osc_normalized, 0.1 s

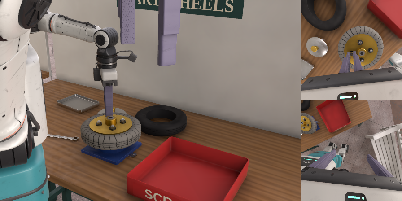R 279 -277 492, 0 0 -100, 0 -100 0, 128. L 405 275 122, -1 0 -100, -22 -98 0, 12. Base. Camera 54 -747 620, 41 82 -39, 90 -44 1

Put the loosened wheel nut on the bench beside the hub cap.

[0.000, 0.000, 0.000, 0.000, 0.000, 0.000, -1.00, 0.003, 0.003, 0.000, 0.008, -0.005, 0.353, 1.00, 0.000, 0.000, 0.000]
